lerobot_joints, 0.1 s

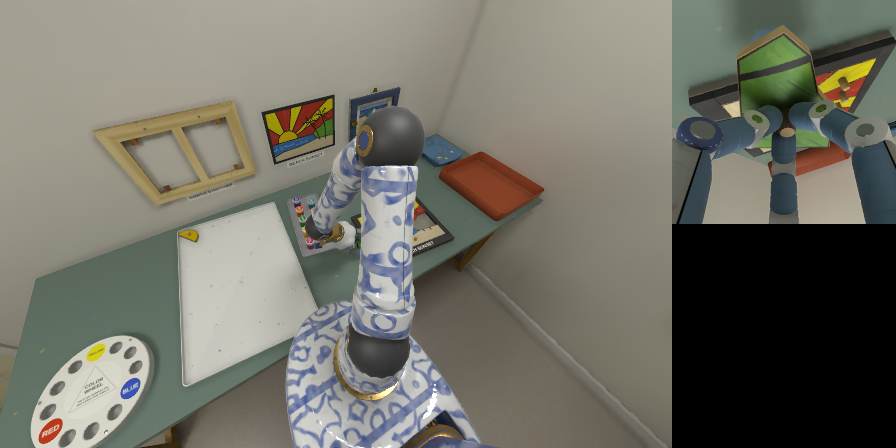R joints 36 32 32 138 -94 50 123, 398 -178 117, 14 -58 -80, 66 -55 51, 7, tips 0 -10 146, 11 6 147, -10 6 147. Torso joints 581. Base. Head -29 51. Camera 7 114 800, 55 -31 -78, -48 -87 0
{"j1.pos": 35.7, "j2.pos": 31.8, "j3.pos": 32.4, "j4.pos": 137.9, "j5.pos": -93.8, "j6.pos": 49.7, "j7.pos": 123.2, "grip.pos": 5, "thumb_x.pos": 0.0, "thumb_y.pos": -10.1, "thumb_z.pos": 145.9, "index_x.pos": 11.5, "index_y.pos": 6.0, "index_z.pos": 146.7, "middle_x.pos": -10.4, "middle_y.pos": 5.8, "middle_z.pos": 146.9, "t1.pos": 581.2, "forward.pos": 0.0, "left.pos": 0.0, "turn_left.pos": 0.0, "pan.pos": -29.0, "tilt.pos": 50.9}

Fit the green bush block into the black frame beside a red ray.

{"j1.pos": 42.5, "j2.pos": 31.3, "j3.pos": 28.4, "j4.pos": 136.4, "j5.pos": -100.6, "j6.pos": 43.6, "j7.pos": 117.4, "grip.pos": 0, "thumb_x.pos": 0.0, "thumb_y.pos": -4.1, "thumb_z.pos": 142.8, "index_x.pos": -1.8, "index_y.pos": 0.9, "index_z.pos": 139.8, "middle_x.pos": 1.8, "middle_y.pos": 1.3, "middle_z.pos": 140.6, "t1.pos": 581.8, "forward.pos": 0.1, "left.pos": -0.1, "turn_left.pos": 0.0, "pan.pos": -29.0, "tilt.pos": 50.8}
